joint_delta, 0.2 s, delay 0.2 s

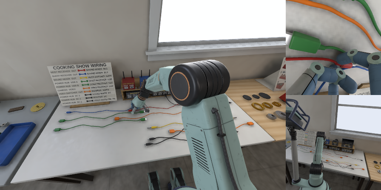R joints -12 29 95 30 44 -100, 493 206 -1, 0 39 -92, 0 92 39, 22, tips 0 27 99, 13 8 133, -13 7 133. Torso joints 164. Base. Head -8 45. Camera 61 199 596, 70 -10 -71, -14 -99 0

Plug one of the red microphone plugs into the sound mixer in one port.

R491500497497499511499t500501501i500500500m500500500 B500500500 E500500
